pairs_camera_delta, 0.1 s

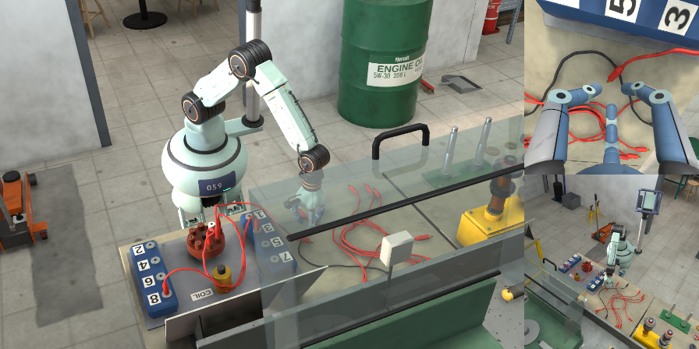R 150 156 1750, -1 80 60, -6 -60 80, 33, tips 0 -25 147, 21 12 147, -21 12 147. Base. Camera 1280, -3 -80 -60

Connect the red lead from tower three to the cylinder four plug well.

position x=-2 y=+14 z=+15 rotation rx=+0.0 ry=-2.6 rz=+6.3 grip=+2 thumb thumb_x=+0 thumb_y=-1 thumb_z=+0 index index_x=+1 index_y=+1 index_z=+0 middle middle_x=-1 middle_y=+1 middle_z=+0 | base forward=+0 left=+0 turn_left=+0.0
